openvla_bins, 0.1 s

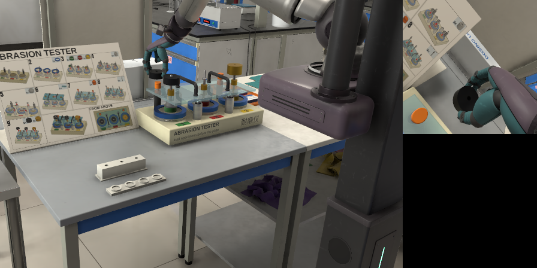R -160 -219 1582, -6 92 39, -82 -26 50, 45, tips 15 13 124, 24 73 125, 6 73 125, -10 42 56, -22 42 51. Base. Camera 584, 6 -92 -39

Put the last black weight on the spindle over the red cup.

143 123 121 128 124 126 82 128 128 128 128 128 128 128 128 128 128 128 128 128 128 128 128 128 128
